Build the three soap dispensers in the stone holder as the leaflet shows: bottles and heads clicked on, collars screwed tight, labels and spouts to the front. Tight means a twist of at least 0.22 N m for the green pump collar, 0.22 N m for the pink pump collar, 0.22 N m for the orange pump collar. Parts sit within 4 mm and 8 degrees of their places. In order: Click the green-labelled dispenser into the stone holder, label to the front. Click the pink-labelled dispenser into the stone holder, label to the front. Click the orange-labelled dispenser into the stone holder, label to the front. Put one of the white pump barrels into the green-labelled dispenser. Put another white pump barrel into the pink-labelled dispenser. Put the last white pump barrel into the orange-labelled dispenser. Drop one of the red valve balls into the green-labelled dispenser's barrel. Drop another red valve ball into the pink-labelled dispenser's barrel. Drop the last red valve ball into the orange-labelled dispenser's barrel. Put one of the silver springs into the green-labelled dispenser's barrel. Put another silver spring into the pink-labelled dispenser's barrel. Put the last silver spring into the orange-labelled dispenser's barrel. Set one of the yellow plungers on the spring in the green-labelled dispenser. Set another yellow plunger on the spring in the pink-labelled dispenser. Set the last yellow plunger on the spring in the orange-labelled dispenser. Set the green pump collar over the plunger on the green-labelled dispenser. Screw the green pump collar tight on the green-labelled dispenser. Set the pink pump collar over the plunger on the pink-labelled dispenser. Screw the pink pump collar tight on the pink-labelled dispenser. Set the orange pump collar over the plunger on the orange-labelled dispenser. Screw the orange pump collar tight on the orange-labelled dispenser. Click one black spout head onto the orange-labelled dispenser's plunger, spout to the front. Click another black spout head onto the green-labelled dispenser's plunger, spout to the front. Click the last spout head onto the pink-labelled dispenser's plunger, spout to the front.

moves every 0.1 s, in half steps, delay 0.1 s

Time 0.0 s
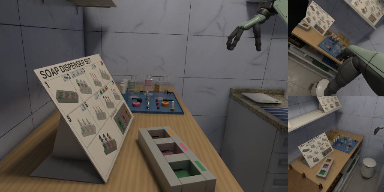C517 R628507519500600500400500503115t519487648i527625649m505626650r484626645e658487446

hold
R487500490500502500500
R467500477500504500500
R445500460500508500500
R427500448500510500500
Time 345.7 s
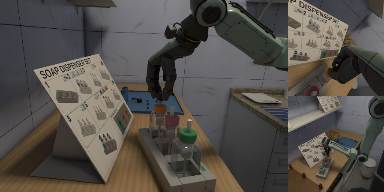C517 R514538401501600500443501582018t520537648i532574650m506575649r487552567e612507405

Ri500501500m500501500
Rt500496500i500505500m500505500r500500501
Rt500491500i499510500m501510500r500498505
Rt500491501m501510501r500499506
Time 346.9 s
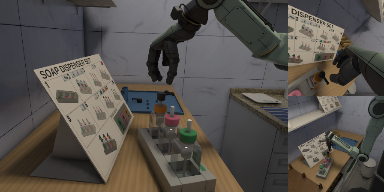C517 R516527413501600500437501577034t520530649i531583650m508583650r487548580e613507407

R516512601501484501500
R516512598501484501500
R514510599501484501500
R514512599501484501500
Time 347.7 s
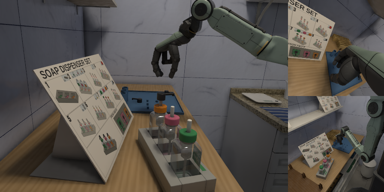C517 R523532458501600499420501559034t520530649i531583650m508583650r487548580e622507410

R515510604501484501500
R515510604501484501500
R515510604503484500500
R515510604503484500500
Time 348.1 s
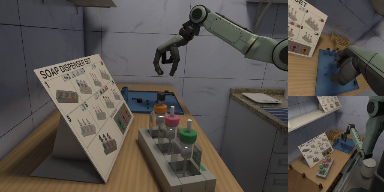C517 R526534480500600499413501549034t520530649i531583650m508583650r487548580e616507416

R515510604500484500500
R517512605500484500500
R517512605501484501500
R515510604503484500500
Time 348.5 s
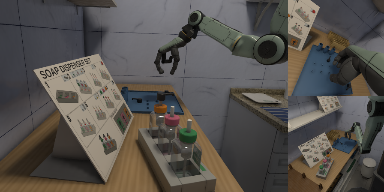C517 R530537504500600499407501537034t520530649i531583650m508583650r487548580e609504429

R515508604503486500500
R517510602500486500500
R515510604500484500500
R516510601503484500500
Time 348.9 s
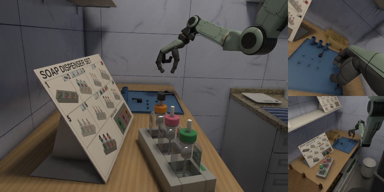C517 R533540526500600499403501525034t520530649i531583650m508583650r487548580e603498447

R514508594503486500500
R513508584501488501500
R512508571501488501500
R510512557503490500500
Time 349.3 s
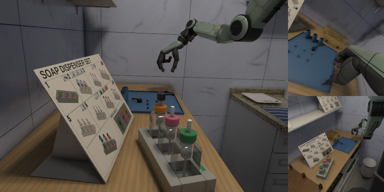C517 R536542547500600499401500515034t520530649i531583650m508583650r487548580e600487466

R507514551501492499500
R507518545500494500500
R503528530501496501500
R501534510
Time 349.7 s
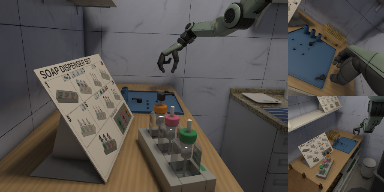C517 R538545557500600499400500509034t520530649i531583650m508583650r487548580e598474480

R501522501
hold
hold
hold
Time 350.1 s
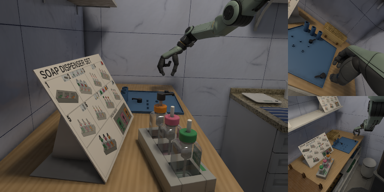C517 R538549558500600500400500508034t520530649i531583650m508583650r487548580e597471482

R499502499
R499512499e499510501
R499528499e499526501
R500542500e499536501
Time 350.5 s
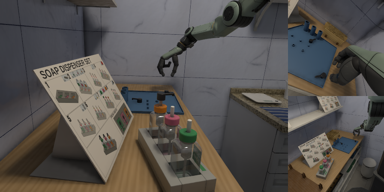C517 R538551558500600500400500508034t520530649i531583650m508583650r487548580e597472482

R500550500e498536504
R500544500e498536504
R500536500e499538501
R500532500e500538500
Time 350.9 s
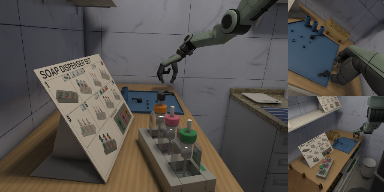C517 R538561558500600500400500508034t520530649i531583650m508583650r487548580e597480483

R500534500e500538500
R500534500e500540500
R500526500e502544496
Re500526497
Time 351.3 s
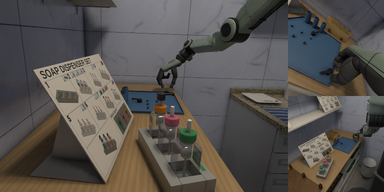C517 R538569558500600500400500508034t520530649i531583650m508583650r487548580e597488483

hold
hold
hold
hold
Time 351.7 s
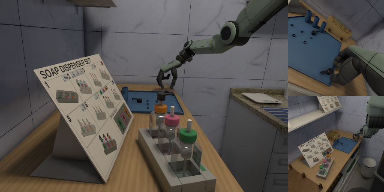C517 R538569558500600500400500508034t520530649i531583650m508583650r487548580e597492482

R500514494
R502526487t500501500i500499500m500498500
R500528489t500505500i500496500m500495500
R502522496i500492500m500495500
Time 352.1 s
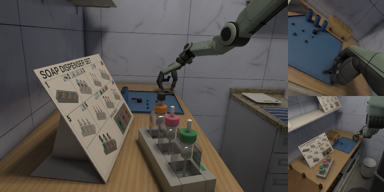C517 R538573556500600500400500508032t520530649i531582650m508582650r487548580e597492481

R501514499t500505500i500496500m500495500
Rt500504500i500496500m500495500
Rt500504500i500496500m500495500
Rt499500500i500501500m500499500
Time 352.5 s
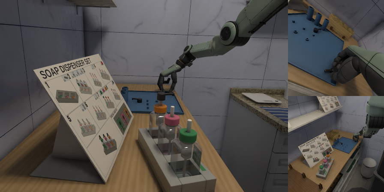C517 R538575556500600500400500508020t520536649i531576650m508575650r487548580e597492482

Rt500503499i499500500m500498499r500501498
Rt500505498i499500499r500500496
Rt500505499i500498500m500497499
Rt500503500r500500496
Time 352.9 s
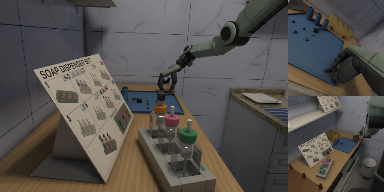C517 R538575556500600500400500508018t520537648i530575649m508575650r487548577e597492482

R500496500
R500472497500498500500t500504499i500498500m500497499r500501497
R500452489500496500500t500506499m500496499
R504454466500494500500i500498499r500501498
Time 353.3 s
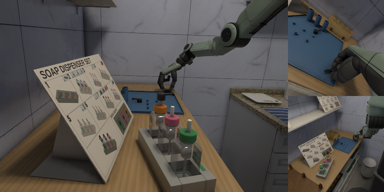C517 R538571556500600500400500507018t520537649i531574650m508574650r487549573e597493481

R507468446499490499500t500506498i499497499r500501498
R509478434499486499500t500507498m500495498r500501498
R511482421500484500500r500501498
R512486408499482501500
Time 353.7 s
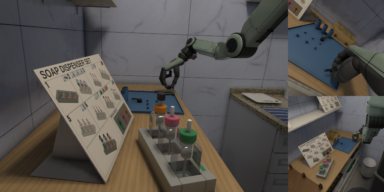C517 R540564544500600501400500499017t520538649i530574650m508574650r487550571e600503471

R514488399497482500500
R513486394499480499500
R513488391499480499500
R513488391497480500500
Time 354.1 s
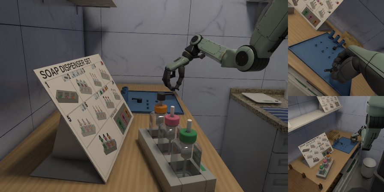C517 R543561522500600502401500485017t520538649i530574650m508574650r487551570e605514455

R514486393496480498500
R514486393497480500500
R514486393497480500500
R513486391497480500500
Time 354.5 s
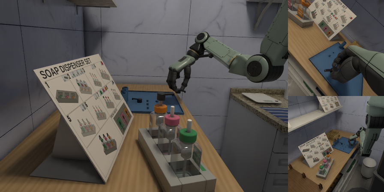C517 R546558499500600501404500471017t520538649i530574650m508574650r487551570e609522439

R510486391497480500500
R509486390497480500500
R506484393499480499500
R503482393499478499500
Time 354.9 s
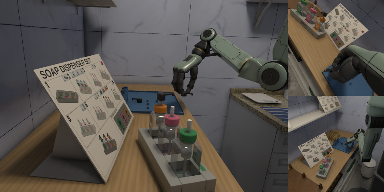C517 R548554475500600501410500457017t520538649i530574650m508574650r487551570e615525425

R499480391496478498500
R495480392497480500500
R493480394497480500500
R490478394497480500500
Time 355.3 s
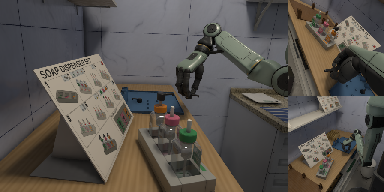C517 R548550452500600502417501444017t520538649i530574650m508574650r487551570e620527414

R487478394497480500500
R483476395497480500500
R479476393497480500500
R476474396496480501500
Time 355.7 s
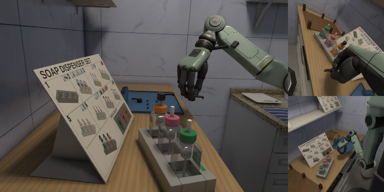C517 R545545429501600502426502432017t520538649i530574650m508574650r487551570e625527408

R473472399496480501500
R470472399499480501500
R467472399499480501500
R465470399496480501500
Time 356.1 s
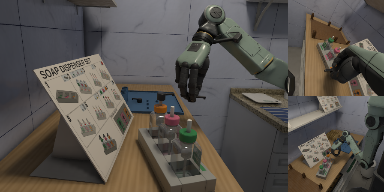C517 R539539407501600502437502422017t520538649i530574650m508574650r487551570e623527409

R465470399496480501500
R465472399497480500500
R465470399497480500500
R466470400496480501500
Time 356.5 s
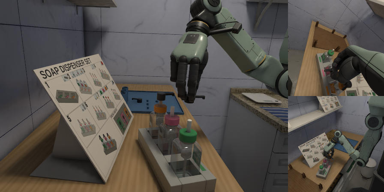C517 R532533385501600502450502414017t520538649i530574650m508574650r487551570e613526410

R466474403496482501500
R467478407497482500500
R475498433499486501500
R487524463
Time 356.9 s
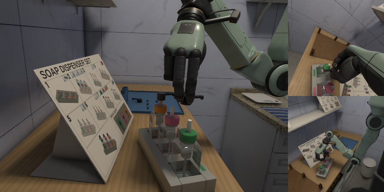C517 R525527365500600501462501407017t520538649i530574650m508574650r487551570e599524406

R495526486497498500500
R500510497
hold
hold
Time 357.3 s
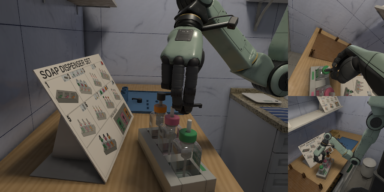C517 R524531362500600500464501407017t520538649i530574650m508574650r487551570e598524405

R503500497490498504500
R509500497481498507500
R513502499476498509500
R514504498470496512500
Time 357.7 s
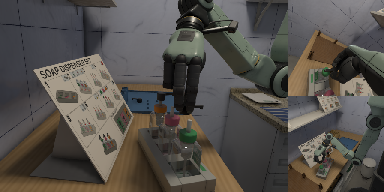C517 R525531361497600491465491407017t520538649i530574650m508574650r487551570e602525406

R513508499469496513500
R510512502470496512500
R506512503477498511500
R504510504484498507500
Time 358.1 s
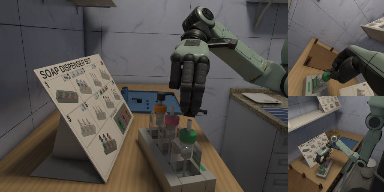C517 R527533360489594469469467411017t520538649i530574650m508574650r487551570e614526409

R501510501491498503500
R500510500t501507498r500500499
R499506496
R496502490503502500500
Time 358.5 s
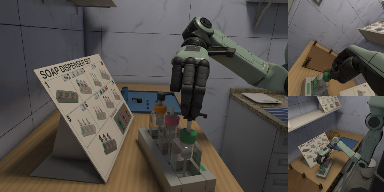C517 R527535360487592464471462412017t520538649i530574650m508574650r487551569e618527409

R496500487513500496500
R497500489523500492500
R496500490529500489500
R496500493530500491500
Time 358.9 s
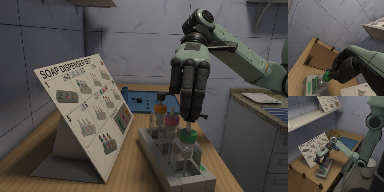C517 R527535358490596475469473409017t521538648i530574650m508574650r487551569e614526409

R496500493530500491500
R499500493527500491500
R499500496516500493500
hold
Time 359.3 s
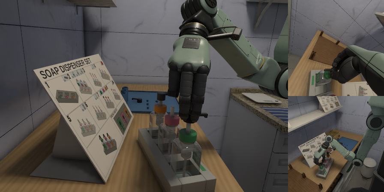C517 R526535358497600496468495405017t521538648i530574650m508574650r487551569e605525406

hold
hold
Rt501515496i499493498m499492497r500500501
Rt502528491i498487496m499486494
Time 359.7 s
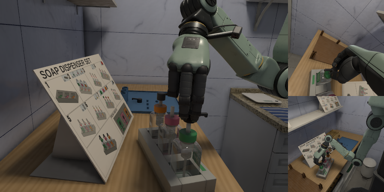C517 R526535358498600496468496405017t521538648i530574650m508574650r487551569e603525405

Rt504537484i498482493m499481491
Rr500500499
R500502500t503536484i497481493m499480491r500501498
R500504500
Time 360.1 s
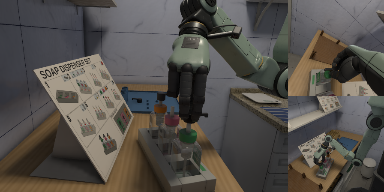C517 R526535358497600496468495405014t521540648i532573650m509573650r487551569e603525405

R500508500
R500516500
R500522500
R500528500
R500532500
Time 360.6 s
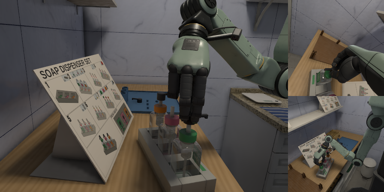C517 R526536358497600496468495405014t521540648i531573650m509573650r487552568e604525405

R500534500
R501536499
R500536497
R499536499
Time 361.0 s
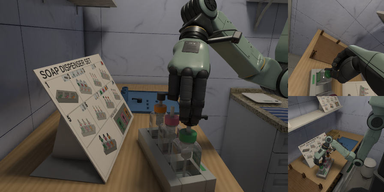C517 R526537358496600495468494405014t521540648i531573650m509573650r487552568e605525406

R499536499
hold
R499532499t502525491i498488496m498488495
R499524499t500506498i499497499m500497499
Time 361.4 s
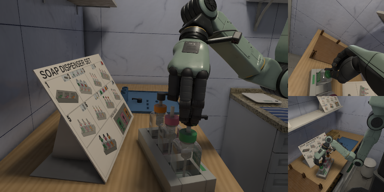C517 R526537358496600495469494405014t521539648i531573649m509573649r487552568e605525406

R499514499t500499500i500501500m501500500
R500506497m501501500
R501498499t500501500i500501500m500501500
Rt500501500i500501500m500501500
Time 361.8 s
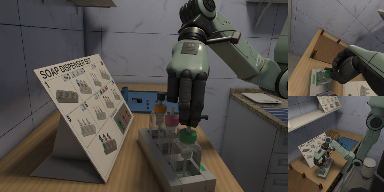C517 R526538358498600496468496405019t521536649i532574650m509574649r487552568e605525406

Rt500498500i500503500m500504500
R500500500t500494500i499508500m500509500r500498504
Rt499491500i499510500m499510500r500497507
Rt499494500i499506500m499506500r500497508
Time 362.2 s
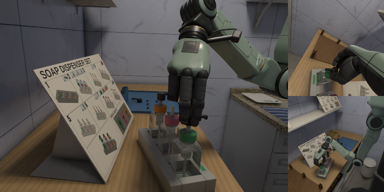C517 R526537358498600496468495405029t521532649i531580650m509581650r487550570e605525406

Rt499498500i500501500m499501500r500499506
R500500500501500499500t499505500i500497500m500497500r500500505
R499500499506500497500t499508500i500494500m500494500
R497502497507500496500t500510500i500492500m500491500
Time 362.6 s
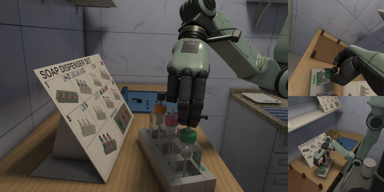C517 R526537358498600497468497405033t519531649i531582650m508583650r487548579e604525405

Rt500504500i500496500m500495500
R500500500501500499500t500503500i500496500m500495500
Rt500500499i499500500m499500500
Rt500504498i499498499m500498499r500500498
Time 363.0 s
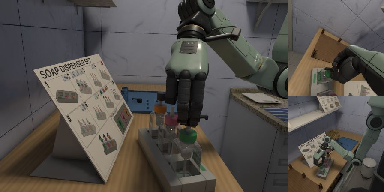C517 R526537358500600500468500405020t519537649i531576650m508575650r487549580e602525405

Rt501506498r500500496
hold
R500500500500498500500t500504500i500498500r500500496
R500500500500492500500r500500497
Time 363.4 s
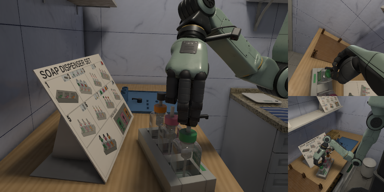C517 R526537358500600500468500405019t520538648i530577649m508575649r487549576e602525405

R500500500500486500500r500500497
R500500500500486500500t500505499i500497499m500497499r500501497
R500502500500490500500
hold
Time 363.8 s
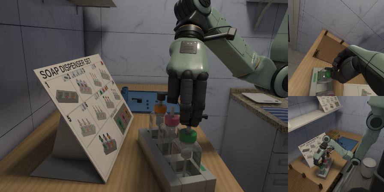C517 R526537358500600500477500403018t519538648i531576650m508575649r487549572e600524404

R500500500500498500500r500501498
hold
hold
Rt500503499i500498500m500498500
